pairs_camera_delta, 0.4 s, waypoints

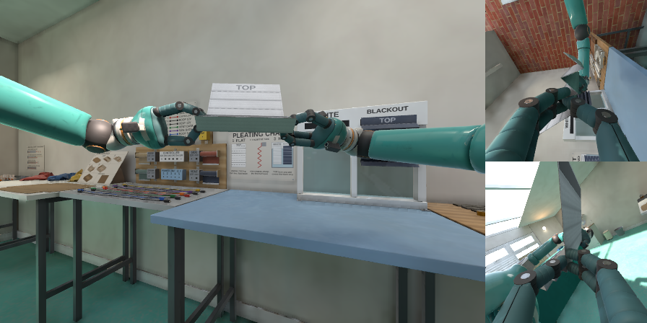R 98 -85 419, -95 -18 -25, -31 52 80, 0, tips 0 -5 145, 12 7 146, -12 7 146. L -83 -86 392, 99 -13 -5, 14 97 19, 0, tips 0 2 143, 12 -2 145, -12 -3 145. Base. Head 0 0. Camera 983, 0 -100 0

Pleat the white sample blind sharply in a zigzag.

R: position x=-3 y=-8 z=-13 rotation rx=+25.1 ry=+0.7 rz=+0.1 thumb thumb_x=+0 thumb_y=+31 thumb_z=-22 index index_x=+0 index_y=-26 index_z=-15 middle middle_x=+0 middle_y=-23 middle_z=-13 | L: position x=+0 y=-5 z=-3 rotation rx=-2.0 ry=+0.4 rz=-0.3 grip=+1 thumb thumb_x=+0 thumb_y=-18 thumb_z=-12 index index_x=+0 index_y=+16 index_z=-9 middle middle_x=+0 middle_y=+15 middle_z=-8 | base forward=+0 left=+0 turn_left=+0.0
